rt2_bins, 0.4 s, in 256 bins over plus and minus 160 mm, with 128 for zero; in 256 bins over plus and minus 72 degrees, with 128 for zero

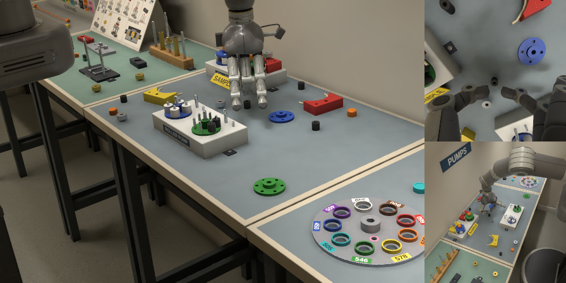R 617 57 49, 0 0 -100, -53 -85 0, 21, tips 0 -23 158, 30 123 159, 0 21 160, -30 125 157. Base. Camera -175 -1113 602, 45 78 -44, 84 -54 -10

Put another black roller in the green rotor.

0 127 129 118 128 128 128 220 128 128 128 128 128 128 128 128 128 128 128 128 128 128 128
